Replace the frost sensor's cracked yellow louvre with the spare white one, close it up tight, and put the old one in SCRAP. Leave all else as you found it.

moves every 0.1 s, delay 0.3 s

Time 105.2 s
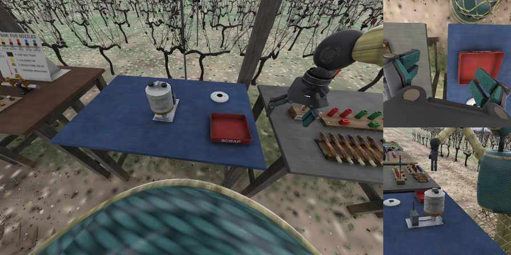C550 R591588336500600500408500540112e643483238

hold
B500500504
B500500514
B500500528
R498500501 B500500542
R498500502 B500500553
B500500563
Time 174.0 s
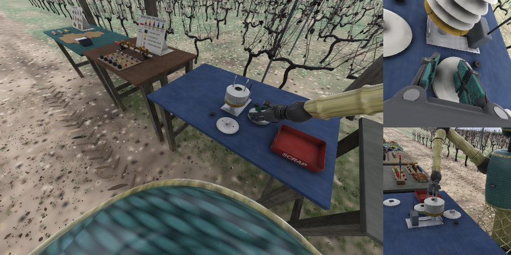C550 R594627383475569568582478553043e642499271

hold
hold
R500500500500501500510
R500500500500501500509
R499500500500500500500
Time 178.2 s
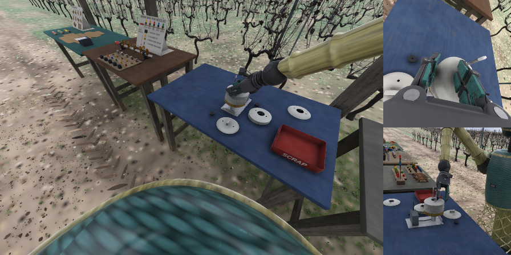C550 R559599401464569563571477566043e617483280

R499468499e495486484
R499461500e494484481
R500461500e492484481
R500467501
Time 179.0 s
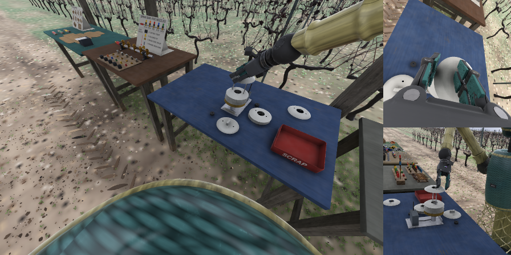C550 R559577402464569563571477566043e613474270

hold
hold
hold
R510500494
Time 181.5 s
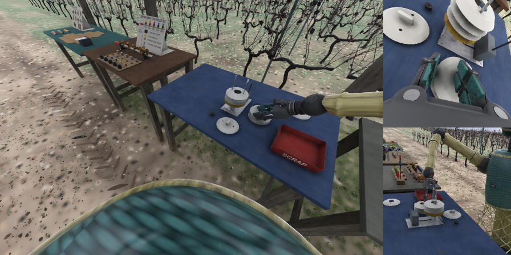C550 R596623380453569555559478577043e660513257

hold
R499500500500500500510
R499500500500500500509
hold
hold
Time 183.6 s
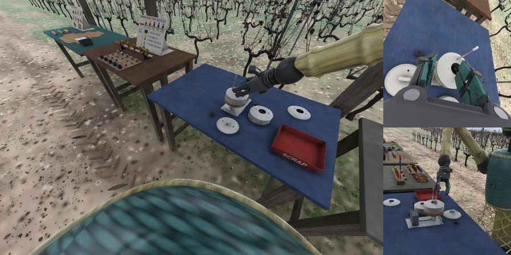C550 R563593394464569562571477567052e620479271

R501506501
hold
hold
hold
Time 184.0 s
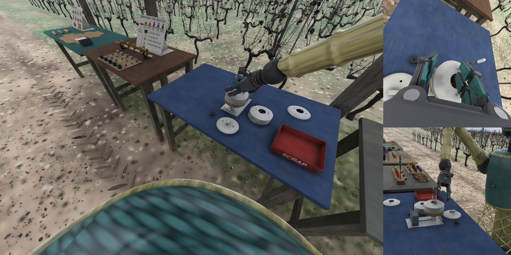C550 R558598401464569563571478566052e616482280

hold
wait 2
R500507501
R501513501
R502513502
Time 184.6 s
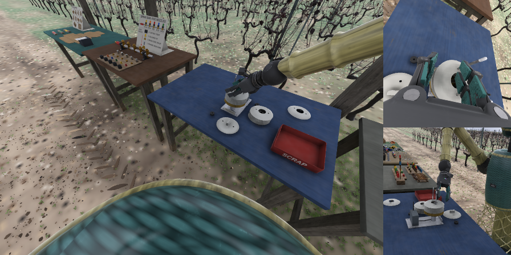C550 R558598401464569563572478566052e617483280

R502508501
R500503500
hold
hold
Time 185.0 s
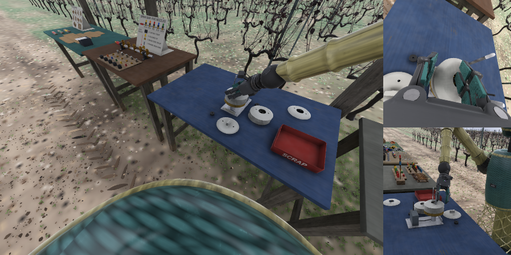C550 R559602401464569563572478566052e618485282

R500500500500500500485
hold
hold
hold
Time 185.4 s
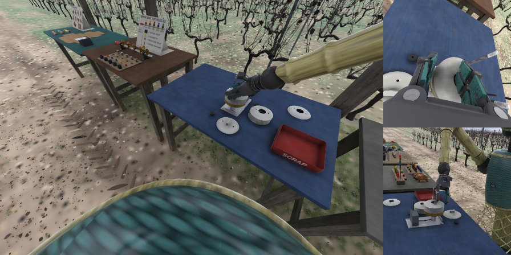C550 R559603401464569563572478566052e619486282

R499497500
R500491500
R500480500
R500467500
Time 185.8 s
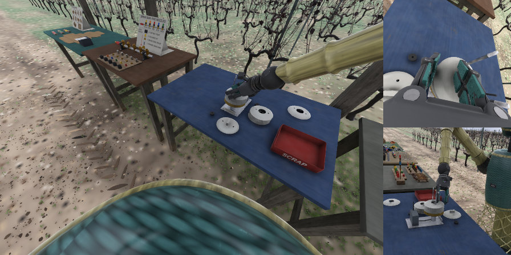C550 R559603401464569563572478566043e619486282

R499458500
R499455500e490479478
R500459500e492483479
R501465500e493486483
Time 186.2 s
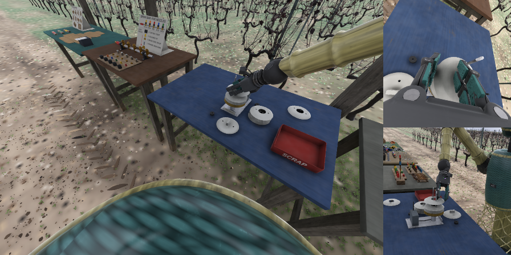C550 R559595401463569563572478566043e617482278

R500476500e495491488
R499489501e497496495
Re499500499
hold
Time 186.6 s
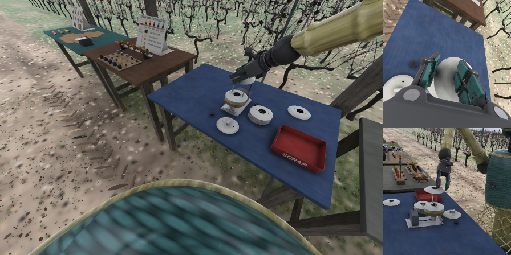C550 R559578401463569562572478566043e613474270

hold
hold
R510500494500501499500
R522500488500502500500
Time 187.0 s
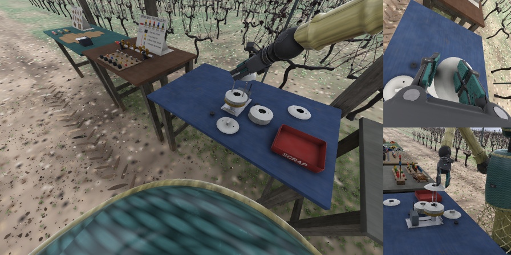C550 R559575401463569562572478566043e612473268

R535498480500502500500
R544499476500503500500
R547500475500503500500e528503467
R545501475500503500500e527504467
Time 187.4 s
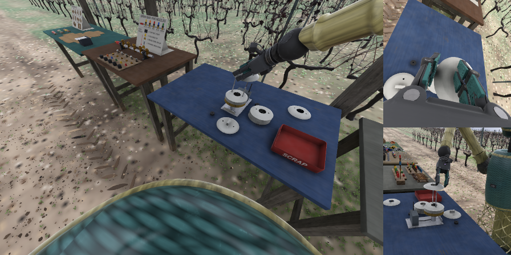C550 R564575399465569563572478565043e615472265

R542507477500504500500e522505473
R536517481499504499500e518507482
R523532489499504499500e514510500
R510546495500504500500
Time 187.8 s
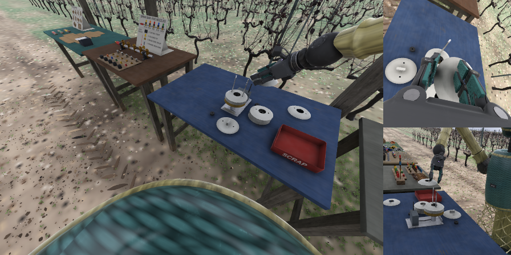C550 R583575389467568565575478562043e626474251

R503553499500504500500
R500553499500503499500
R500550500500503499500
R499547500500503500500
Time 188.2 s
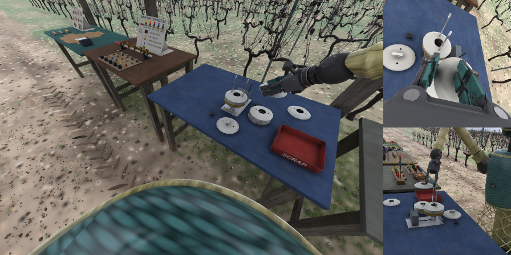C550 R593588383471569567579478558043e633479250

R500537500
R500525499500501500500
R500514499
R499508499
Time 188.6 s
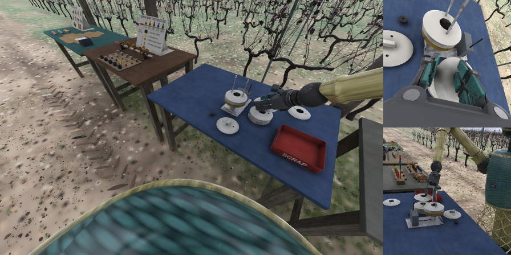C550 R594610383474569568581477554043e637488262

R499503500
hold
hold
hold
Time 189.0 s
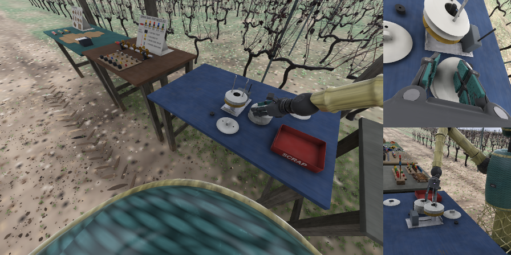C550 R594618383475569568582477553043e640493266

R500500501
hold
hold
hold
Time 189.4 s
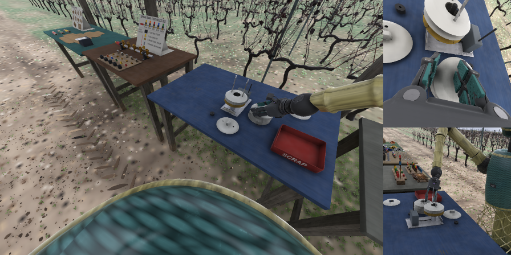C550 R594618383475569568582477553043e640493266

R500499500500501500510
R500500500500501500509
R499500500500500500500
hold
R499493499
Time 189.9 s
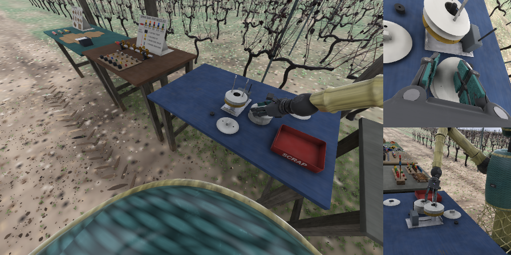C550 R594618383475569568582478553049e639492266

R497483497
R491473498500499500500
R484468502500497500500
R475467507500495500500
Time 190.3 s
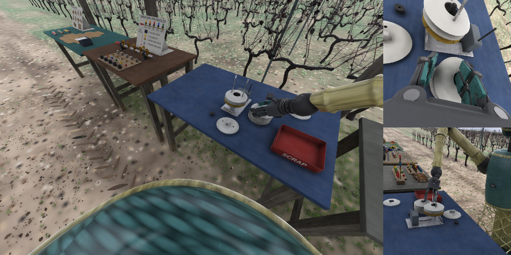C550 R593618383475569568582478553052e639492266

R465467511500493500500
R457473514500492500500
R451482516500492500500
R451493520500494500500
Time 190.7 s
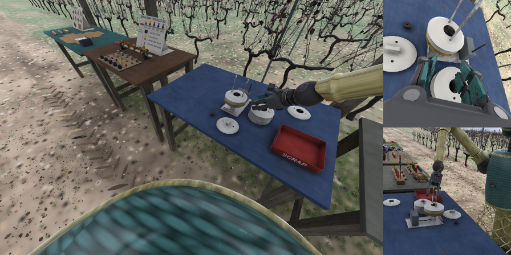C550 R587605384472569567580478556052e633484262

R456501528500496500500
R467508529500497500500
R481513523
R493513513
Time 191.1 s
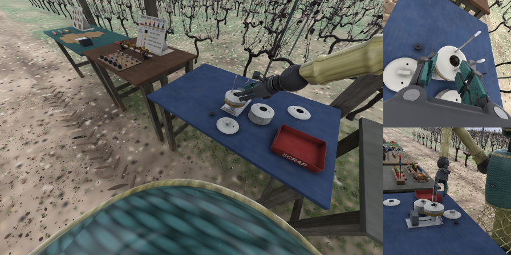C550 R568597391466569564573477564052e623480269

R499510504
R500506501
R500502500
hold
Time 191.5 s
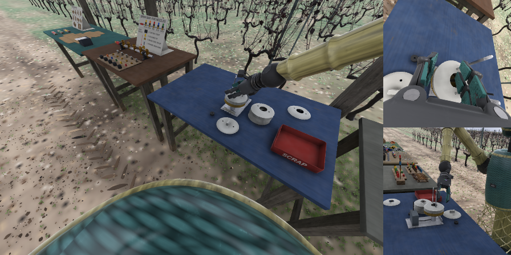C550 R558601400464569562572478566052e617484281

hold
hold
hold
R500500500
hold
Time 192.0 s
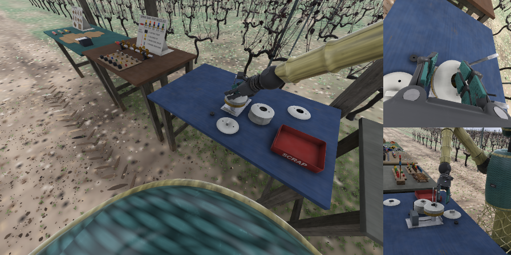C550 R558603401464569563572477566052e618485282

R501501500
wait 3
R501507501
R502513502
R502514502
R501509502
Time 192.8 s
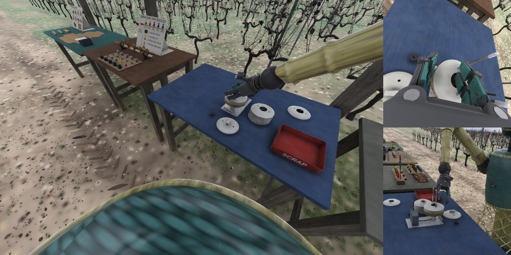C550 R558603401464569563572477566052e618485282

hold
hold
R500501500500500500485
hold
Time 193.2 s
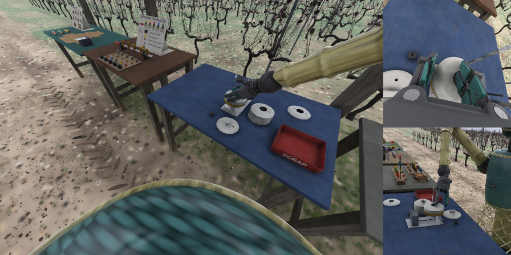C550 R559608401464569563572477566052e620488285

R500500500
hold
hold
R500496500
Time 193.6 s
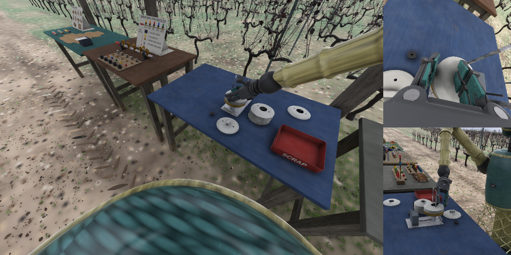C550 R559608401464569563572477566043e620489285

R500490500
R500478500
R499467500
R499460500
R499459500e492481479
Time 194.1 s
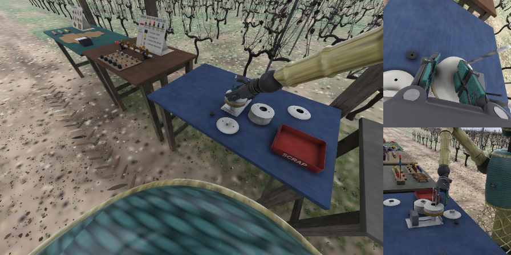C550 R559606401464569563572478566043e619488284

R500460500e494484480
R501462501e493484481
R499466501e492486484
R499473501e493489487
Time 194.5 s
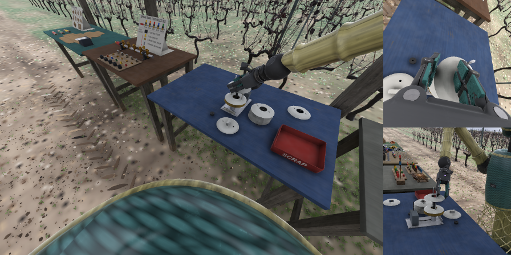C550 R559591401464569563572477566043e616479276

R499486500e496494493
R500495500e499498498
Re501500500
hold
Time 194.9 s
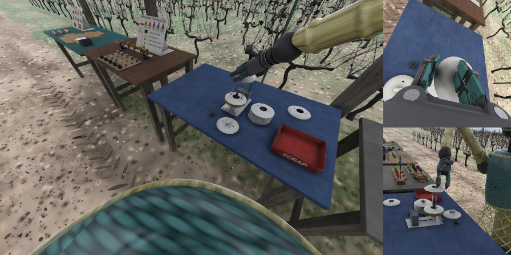C550 R559576402464569563572477566043e613473269

hold
R510500493500499500500
R523500486500498500500
R537499478500497500500
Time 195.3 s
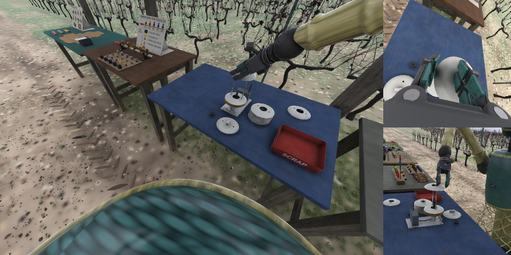C550 R559575402464569563572477566043e612473268

R546500474500497500500
R548502472500496500500
R547507472500496500500
R544518475500496500500
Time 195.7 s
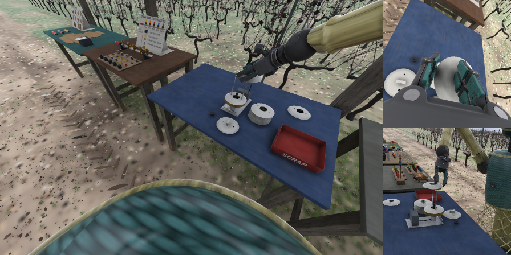C550 R568575396463569562570477568043e621475262

R538530479499496500500e540530481
R527543485499495500500
R516550491500495500500
R507553496500496499500
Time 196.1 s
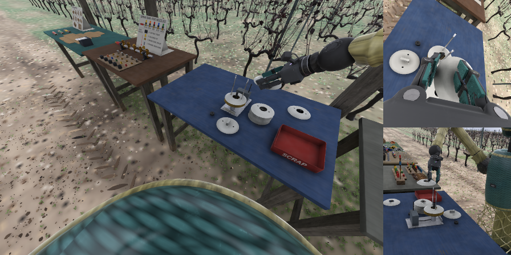C550 R588579385459568560566477571043e639483248

R501551498500497499500
R499541499
R500529500500499500500
R500516500
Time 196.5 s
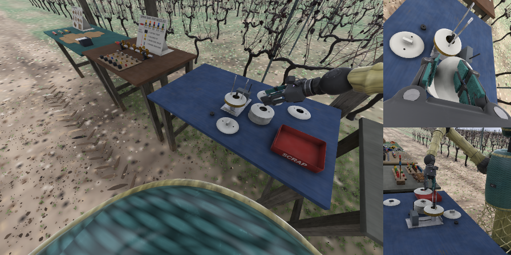C550 R596599380455569557561478576043e653498249

R499509500
R499503500
hold
hold
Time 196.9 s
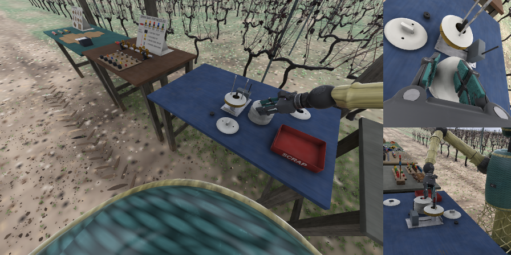C550 R597613380454569556559478577043e657507254

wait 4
R499500500
hold
hold
hold
R499499500500500500510
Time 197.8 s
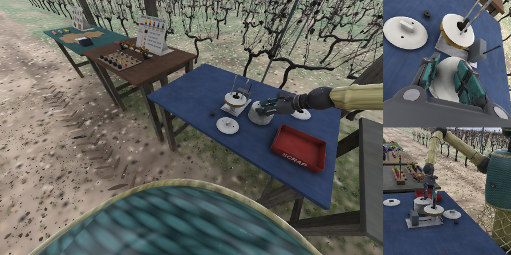C550 R596614380454569556559477577043e657507254

R499499500500500500509
hold
R500500500
R499494499
R498484497
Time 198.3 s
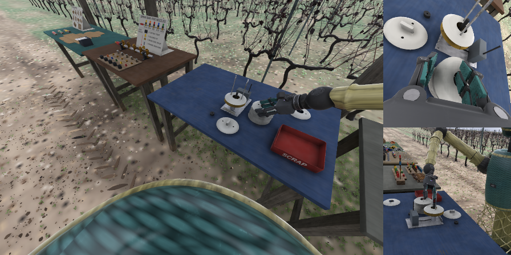C550 R596614380454569556559477577052e657507254

R492478498500501500500e492485493
R483479503500502500500e486482502
R472483510500504500497e475475514
R459484516499506500500e462468525
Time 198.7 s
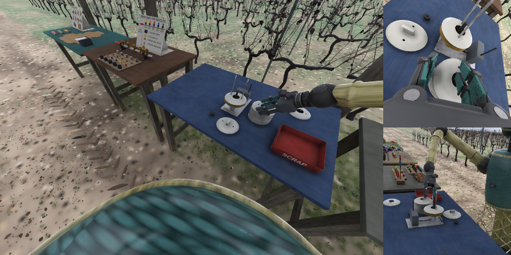C550 R596610379454569556560477577052e656505253

R450487519500507500500
R447492520500508500500
R450499524500507500500
R455503530500505500500
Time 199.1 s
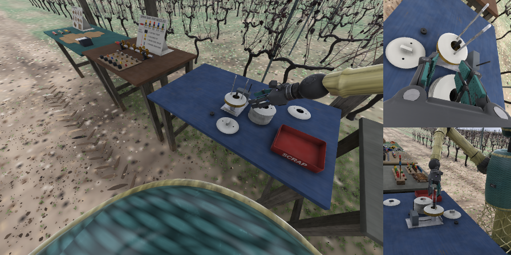C550 R582602384458569559565478573049e646494258

R466508530501503500500
R480512524
R491513515
R498510506500500500500
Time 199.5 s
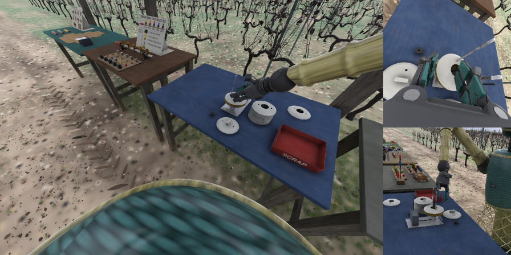C550 R562602395463569562571478567049e624484275

R500507501
hold
hold
hold
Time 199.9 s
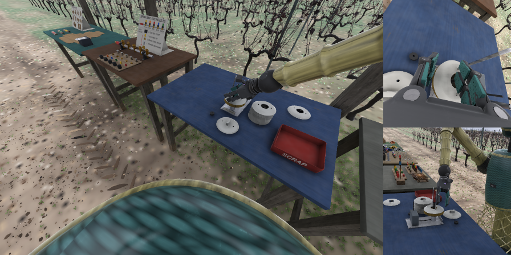C550 R558607401464569562572478566049e619487284

hold
hold
R501507501
R502513502
R502513502
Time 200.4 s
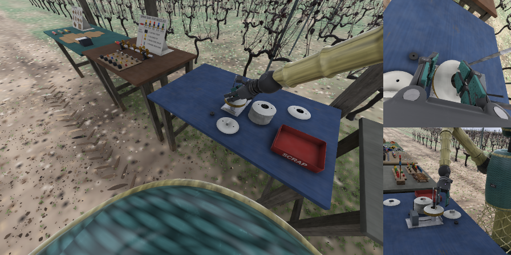C550 R558607401464569563572477566049e619488285

R502508501
R500503500
hold
hold
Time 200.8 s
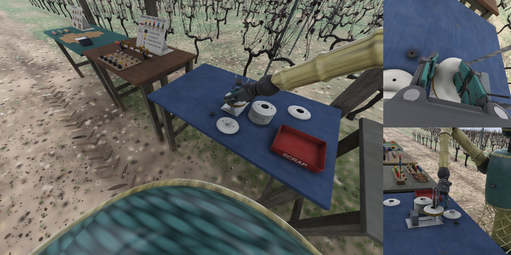C550 R559612401464569563572478566049e620491286

R500500500500500500488
hold
hold
hold
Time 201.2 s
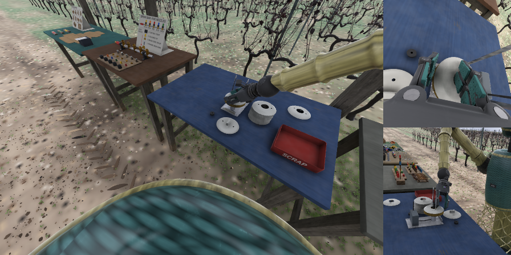C550 R559612401464569563572477566049e621491287

R500499500
R500494500
R500487500
R499474500
R499462500
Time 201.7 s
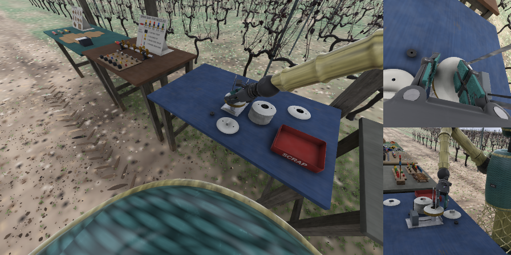C550 R559612401464569563572478566043e621491287

R499456500
R499456500
R500456500
R500457500e492481478
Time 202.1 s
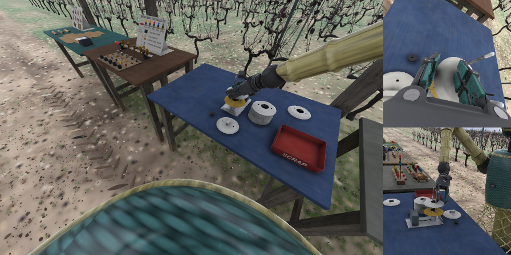C550 R559600402464569563572477566043e618485282

R500462500
R500470501
R499484501
hold
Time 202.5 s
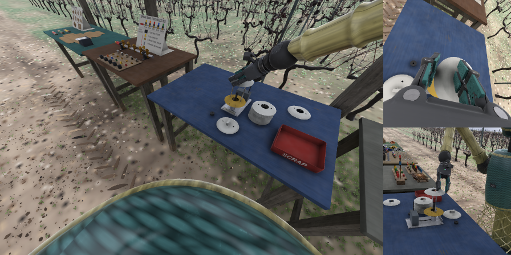C550 R559581401464569563572477566043e614476272

R500500500
hold
hold
hold
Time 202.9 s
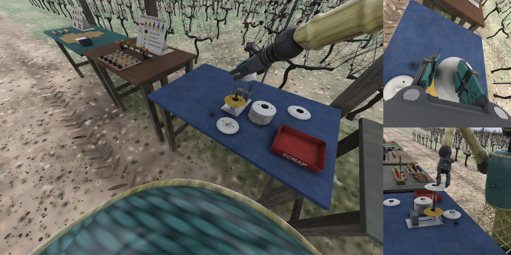C550 R559575402464569563572477566043e611472269

hold
R509500495500501500500
R520499489500502500500
R533499482500503500500
R541500478500503500500
